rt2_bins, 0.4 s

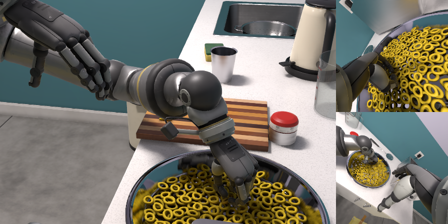R 526 -115 287, 0 0 -100, 100 0 0, 81, tips 13 -10 103, 18 89 104, 3 90 105, -11 90 102, -24 88 86. L 745 -8 24, 0 0 -100, -76 64 0, 0, tips 15 -28 91, 16 -46 92, 6 -36 58, -8 -35 51, -18 -33 46. Camera 747 -549 510, -18 85 -50, 98 20 -1

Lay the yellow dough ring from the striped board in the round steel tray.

0 128 128 128 128 128 128 0 128 128 128 128 128 128 128 128 128 128 128 128 128 128 128 128 127 121 128 128 128 255 128 128 128 128 128 128 128 128 128 128 128 128 128 128 128
